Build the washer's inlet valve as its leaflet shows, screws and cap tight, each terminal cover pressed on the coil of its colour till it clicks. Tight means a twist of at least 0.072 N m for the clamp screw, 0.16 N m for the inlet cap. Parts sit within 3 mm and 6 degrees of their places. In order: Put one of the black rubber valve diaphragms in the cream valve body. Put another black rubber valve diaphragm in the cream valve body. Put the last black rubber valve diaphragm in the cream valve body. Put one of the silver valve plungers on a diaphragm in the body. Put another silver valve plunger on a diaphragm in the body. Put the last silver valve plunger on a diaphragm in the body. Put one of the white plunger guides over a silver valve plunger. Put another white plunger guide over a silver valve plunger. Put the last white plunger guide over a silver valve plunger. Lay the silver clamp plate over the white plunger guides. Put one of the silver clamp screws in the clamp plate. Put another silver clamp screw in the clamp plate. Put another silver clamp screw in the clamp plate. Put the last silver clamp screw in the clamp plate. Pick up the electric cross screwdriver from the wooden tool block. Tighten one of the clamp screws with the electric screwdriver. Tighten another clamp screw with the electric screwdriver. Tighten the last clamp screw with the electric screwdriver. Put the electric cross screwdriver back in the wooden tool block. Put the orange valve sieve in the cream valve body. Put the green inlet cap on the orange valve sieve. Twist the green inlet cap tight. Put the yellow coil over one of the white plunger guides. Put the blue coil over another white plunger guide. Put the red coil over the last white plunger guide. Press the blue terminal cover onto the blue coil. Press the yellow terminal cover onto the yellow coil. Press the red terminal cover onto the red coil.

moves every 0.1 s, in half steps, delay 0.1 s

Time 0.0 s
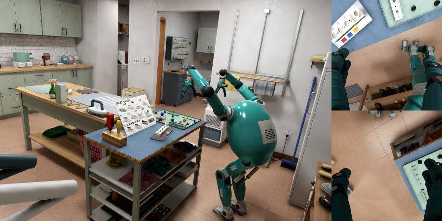C517 R644618794500600500415500447126t500425646i512574647m488574647e699595832 L559608725500600500585500553126t500575645i512426647m488426647e585582664

hold
R500494500 L500494500e487506499
R501478498e505476495 L501478498e469508500
R501460496502500501500e506458490 L501460498502500501500e467494498
R501448498e505450488 L501448498e483470498
R502444500e505450488 L501446498e494456500
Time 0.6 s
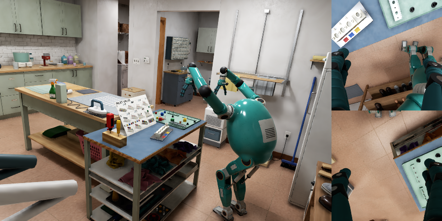C517 R644612794499600502415500447126t500425646i512574647m488574647e699590830 L559602725499600501585500552126t500575645i512426647m488426647e580582663

R500450500e505454488 L502452500e496456499
R499464502e506462492 L499464502e493460498
R497484505498500499500e507476496 L495484503500500498500e491470498
R497500505 L497500505498500499500e492486500
R499506502
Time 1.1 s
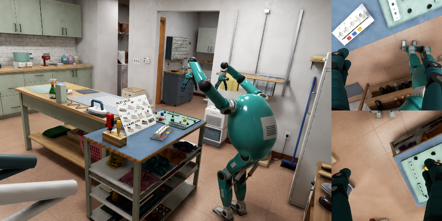C517 R644602794500600500415500448126t500425646i512574647m488574647e701579828 L559592725500600500585500553126t500575645i512426647m488426647e579571663

L500500500500500500500
hold
hold
R528504512500518500500t500507500i500493500m500493500e537486509 L499500502e506494500
R556514525500538500500t500512500i500488500m500488500e583472516 L499502504500498500500e513488501
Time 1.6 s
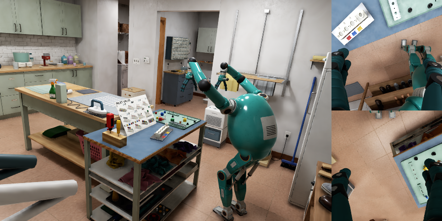C517 R644603795500600500414500449126t500425646i512573647m488573647e701579828 L559593725500600500585500552126t500575645i512426647m488426647e578571663

R582532537500556500500t500511500i500489500m500489500e622464516 L500502506500496500500e515484500
R597550541500570500500t500509499i500490499m500490499e634480517 L499504511500494500500e513484503
R602560544498580500500t500507500i500489500m500489500e634506517 L495508514500494500500e506488507
R602564544498586500500t500506500i500489500m500489500 L492512517500492500500
R603562546500592500500t500506500i500488500m500488500 L490514519500490500500
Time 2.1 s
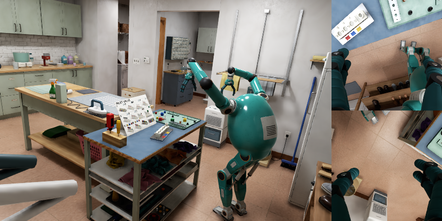C517 R668615805499600500400499507096t500442646i512555647m488555647e732574833 L558594728500600500583500556126t500575645i512426647m488426647e581568664

R605564546500596498500t500506500i500489500m500489500 L491516521500490500500
R605564546498600499500t500507500i500489500m500489500 L493516522500488502500
R602564544498602500500t500508500i500488500m500488500 L492516525500486502500
R604564544500602500500t500509500i500488500m500488500 L490516525500486500500
R605564546500602498500t500509500i500488500m500488500 L490518525500488500500
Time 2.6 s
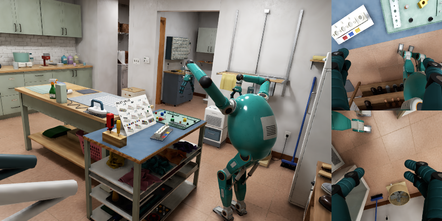C517 R695633818499600500445500584068t500452646i512537647m488537647e766583829 L556599734500600499576501565126t500575645i512426647m488426647e580566668

R603562546500602498500t500509500i500488500m500488500 L490518525502488500500e492500518
R603564546500602498500t500511500i500489500m500489500 L490518525502488500500e492500518
R604564544500600500500t500512500i500494500m500494500 L489518523500488500500e497496519
R604564544502596500500t500512500i500496500m500496500 L491514521500488500500
R605564546502592500500t500506500 L493514520500490500500
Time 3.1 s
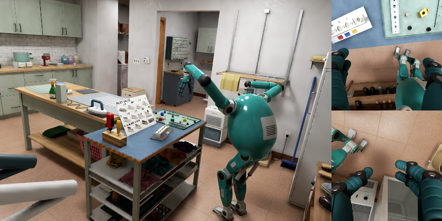C517 R723650830499600500536501593037t500468646i512523647m488523647e794591811 L553604741500600499568500573126t500575645i512426647m488426647e579564673

R603562546500588500500t500508498i500492498m500492498 L492512518500490502500
R598560543500580500500t500504500i500499500m500499500 L493510514500492502500
R590556539501570498500t500509498i500495499m500495499e522500457 L495508512502494500500
R581548533501556498500t500502501i500503501m500503501e515504469 L496506507
R565538529502544500500 L497502505500498500500
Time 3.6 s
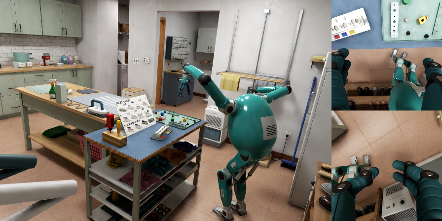C517 R749666842499600500590501544021t500479645i512517646m488517646e804592794 L551607745500600500562500578126t500575645i512426647m488426647e580563677

R539524517502526500500t500498501
Ri500502500m500502500
hold
hold
L500502500
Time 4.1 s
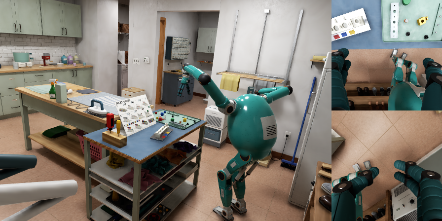C517 R756670845499600501596500529026t500478646i512521647m488521647e805592791 L551607746500600500562500578126t500575645i512426647m488426647e580563678

hold
L500500500 B500501502
B499506510
B498513520
B498519531
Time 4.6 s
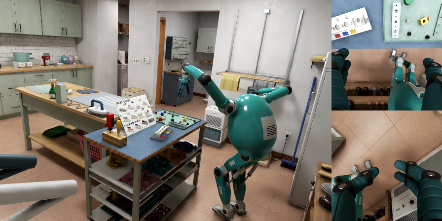C517 R753671845499600501595500531026t500478646i512521647m488521647e804592792 L550607742500600500561501580126t500575645i512426647m488426647e579563676

B497525540
B496529547
B495532551
B495534555
B495535556
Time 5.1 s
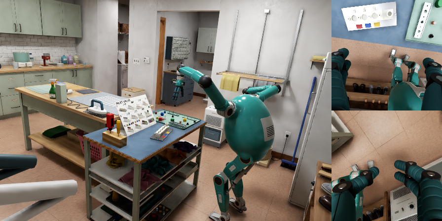C517 R719670843499600501589500546026t500478646i512521647m488521647e781592799 L536607708500600500547500588126t500575645i512426647m488426647e576563650

B495534555
B495531551
B495528545
B496523537
B498518529
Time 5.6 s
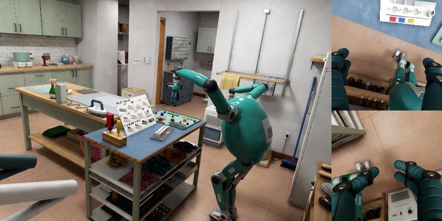C517 R682670834499600501578500562026t500478646i512521647m488521647e750592802 L528607667500600500529500596126t500575645i512426647m488426647e579563617

B499511519
B500505509
B501504506
B503508514
B505515526
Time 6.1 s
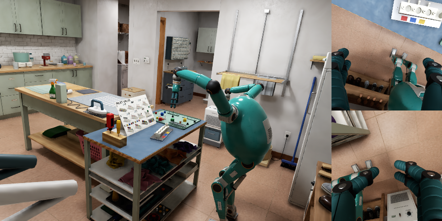C517 R672670831499600501575500566026t500478646i512521647m488521647e739592802 L527607656500600500524500597126t500575645i512426647m488426647e581563606

B506523537
B508528545
B509532551
B509534556
B509535558
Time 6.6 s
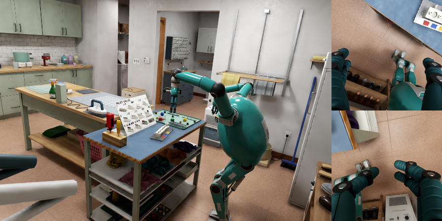C517 R638670820499600500563500578026t500478646i512521647m488521647e713592803 L523607624500600500508500600126t500575645i512426647m488426647e584563586

B510534557
B509533553
B508529548
B507524541
B506519532
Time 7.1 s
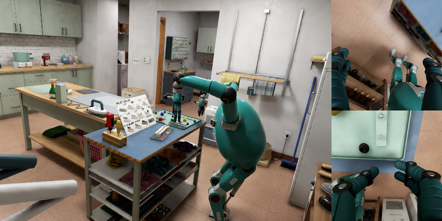C517 R599670799499600501546500589026t500478646i512521647m488521647e675592797 L525607583500600500488500599126t500575645i512426647m488426647e593563558

B504513521
B502506510
hold
hold
hold
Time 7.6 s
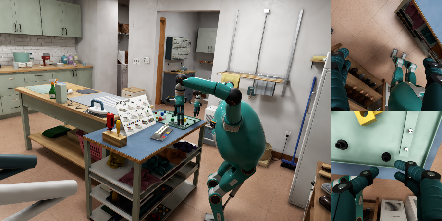C517 R590670792499600500542500591026t500478646i512521647m488521647e662592793 L527607573500600500483500599126t500575645i512426647m488426647e597563549

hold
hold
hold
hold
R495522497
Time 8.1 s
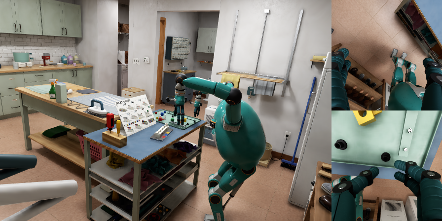C517 R590670792499600500542500591026t500478646i512521647m488521647e663592793 L527607573500600500483500599126t500575645i512426647m488426647e597563549

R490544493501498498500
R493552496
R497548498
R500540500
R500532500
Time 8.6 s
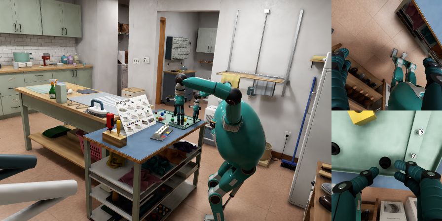C517 R588681791500600500541500591026t500478646i512521647m488521647e657592795 L527607573500600500483500599126t500575645i512426647m488426647e597563549

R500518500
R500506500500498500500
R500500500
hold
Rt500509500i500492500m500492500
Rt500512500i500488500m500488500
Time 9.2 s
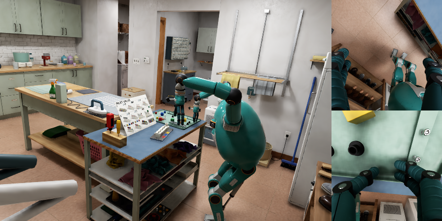C517 R588685791500600501540500592026t500477646i512521647m488521647e655592795 L527607573500600500483500599126t500575645i512426647m488426647e597563549

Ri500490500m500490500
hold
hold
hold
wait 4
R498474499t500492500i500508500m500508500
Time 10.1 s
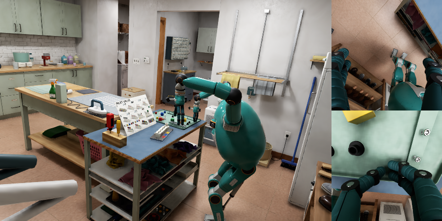C517 R588685791500600501540500592003t500489646i512510647m488510647e655592795 L527607573500600500483500599126t500575645i512426647m488426647e597563549

R493448496500496500500t500488500i500511500m500511500
R474434485500490500500
R453434473500484500500
R442444468500480500500
R446462469498482499500
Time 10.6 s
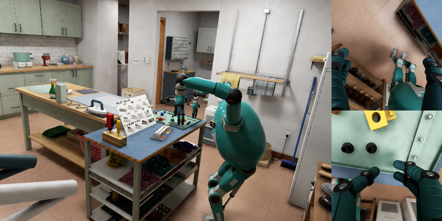C517 R583672788499600501534500594025t500478646i512520647m488520647e655592795 L527607573500600500483500599126t500575645i512426647m488426647e597563549

R462490477498488499500
R477516487500494500500
R491518496
hold
R500500500
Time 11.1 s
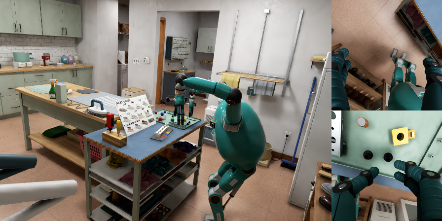C517 R574670783500600500524500597026t500477646i512521647m488521647e646593797 L527607573500600500483500599126t500575645i512426647m488426647e597563549

hold
R500504500
R500522500
R499544502500498500500
R499552502
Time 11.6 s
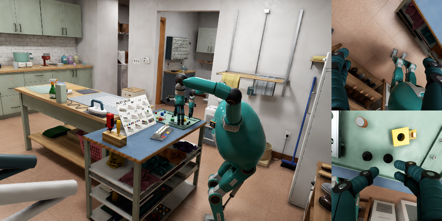C517 R574673783499600500524500597026t500477646i512521647m488521647e645593797 L527607573500600500483500599126t500575645i512426647m488426647e597563549

R499550502
R500542500
R500532500
R499516502
R500506500
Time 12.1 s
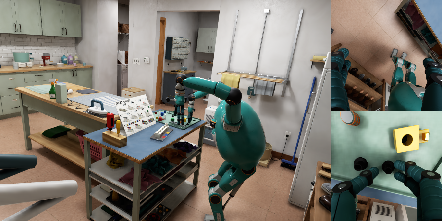C517 R574684783500600500524500597026t500477646i512521647m488521647e641595798 L527607573500600500483500599126t500575645i512426647m488426647e597563549

hold
hold
Rt500509500i500491500m500491500
Rt500512500i500489500m500489500
hold
hold
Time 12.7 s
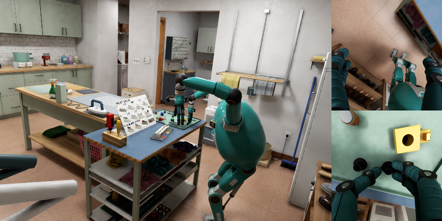C517 R574684783499600500524500597013t500484646i512515647m488515647e641595798 L527607573500600500483500599126t500575645i512426647m488426647e597563549

hold
Rt500503499i500497499m500496499
Rt500504497i500495498m500495498
Rt500505497i500494498m500494498
Rt500506497i500494498
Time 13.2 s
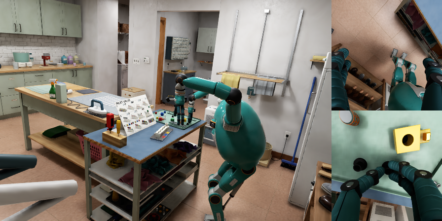C517 R574684783499600500524500597005t500488646i512510647m488510647e641595798 L527607573500600500483500599126t500575645i512426647m488426647e597563549

Rm500494498
Rt500507498
hold
R500496500500498500500
R497474498500494500500
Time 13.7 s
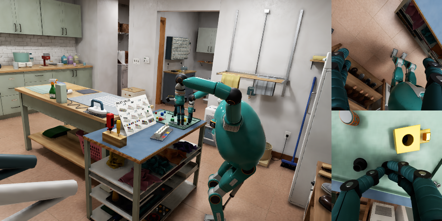C517 R574684783499600500524500597003t500489645i512509647m488509647e641595798 L527607573500600500483500599126t500575645i512426647m488426647e597563549

R492452490500484500500
R473446465500456500500
R450454438500426500500
R437462422501406498500
R433470417501398498500e411500496
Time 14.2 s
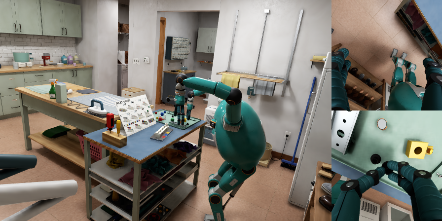C517 R568674776499600500492500600003t500489646i512509647m488509647e637594798 L528607573500600500483500599126t500575645i512426647m488426647e597563549

R435472418498396499500
R437472422498396499500
R442478425500396500500
R443478428500396500500
R444476429500396500500
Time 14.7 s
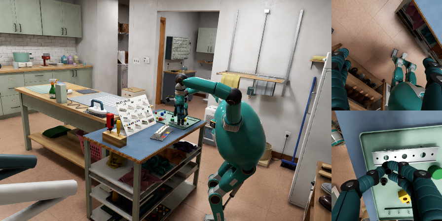C517 R552666754500600500413500550003t500489646i512509647m488509647e613595795 L527607573500600500483500599126t500575645i512426647m488426647e597563549

R444476429500396500500e422498465
R446476430499396502500e426496460
R445478432500396500500e428498456
R445478432500394500500e430502453
R446476430500394500500e432500447
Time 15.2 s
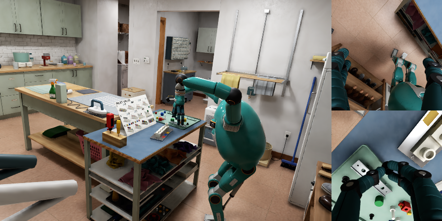C517 R537660735500600501410500457003t500489646i512509647m488509647e592595785 L527607573500600500483500599126t500575645i512426647m488426647e597563549

R446476430500396500500
R446478430500396500500
R444478429499394502500
R443476428499394502500e445500432
R439476425502394501500e445496420
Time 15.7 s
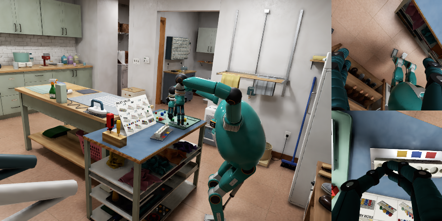C517 R522654715500600500485500401003t500489646i512509647m488509647e574597769 L527607573500600500483500599126t500575645i512426647m488426647e597562549

R439474423502396501500e447498411
R440472421499402502500e453498408
R444478426499408502500
R448478434499422502500
R456480444501436503500
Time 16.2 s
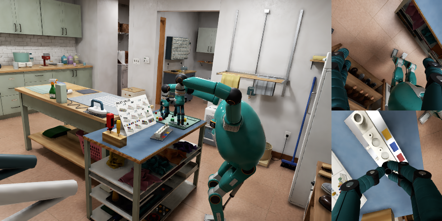C517 R507647695500600500570500429003t500489646i512509647m488509647e561596746 L527607573500600500483500599126t500575645i512426647m488426647e597563549

R465484455501452503500
R474490468502466501500
R485494483500482500500
R494498494
R500500500499498502500
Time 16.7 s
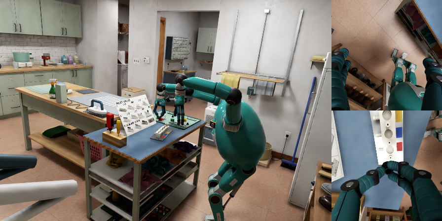C517 R498644684500600500592500462003t500489646i512509647m488509647e558596729 L527607573500600500483500599126t500575645i512426647m488426647e597563549

hold
hold
R503528502500498500500
R508558506501496498500e498524521
R512576508501496498500e498532525
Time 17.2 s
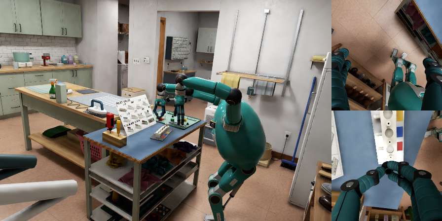C517 R498645684499600499593501463003t500489646i512509647m488509647e557598730 L527607573500600500483500599126t500575645i512426647m488426647e597563549

R510576507500496500500e499534526
R507566504
R503552502501498498500
R502528501
hold
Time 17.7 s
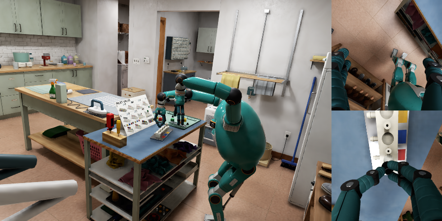C517 R501663686500600500594500466003t500489646i512509647m488509647e557606735 L527607573500600500483500599126t500575645i512426647m488426647e597563549

hold
R503510499502500511500
R505518496507500522500
R507522497508500524500
R507520497508500524500
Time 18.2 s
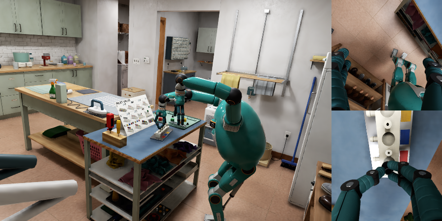C517 R501667685492600503594508467003t500489646i512509647m488509647e557607738 L527607573500600500483500599126t500575645i512426647m488426647e597563549

R507520497509500523500
R505518496507498519500
R501514498504498512500
R500512500
R503508499
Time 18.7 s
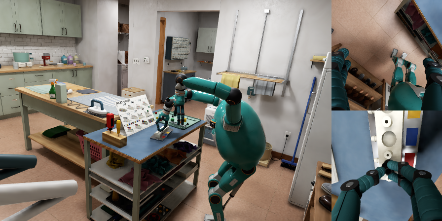C517 R502671685474596508591527468003t500489646i512509647m488509647e558607742 L527607573500600500483500599126t500575645i512426647m488426647e597563549

R506504499
R506502499
R503504499499502497500
R497502501495502489500
R494502501492500480500
